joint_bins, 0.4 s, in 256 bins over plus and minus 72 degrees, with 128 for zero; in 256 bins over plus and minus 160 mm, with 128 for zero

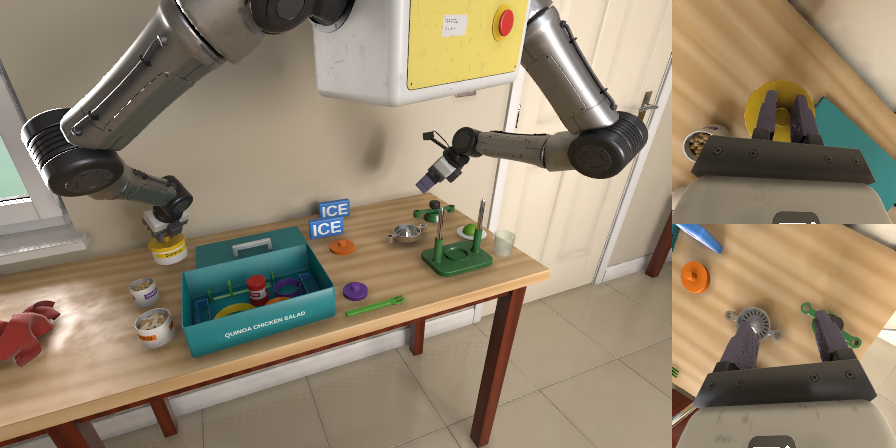R joints -43 14 17 124 43 -49 147, 238 -341 161, 61 21 -77, 32 -95 0, 70. L joints 42 46 -82 80 12 -44 -95, 565 356 117, 62 15 -77, 23 -97 -1, 20. Torso joints 580. Base. Camera -414 491 568, 71 -52 -46, -61 -79 -5

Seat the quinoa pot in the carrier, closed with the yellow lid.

128 128 128 128 128 128 128 190 118 146 130 171 118 101 143 31 128 128 128 128
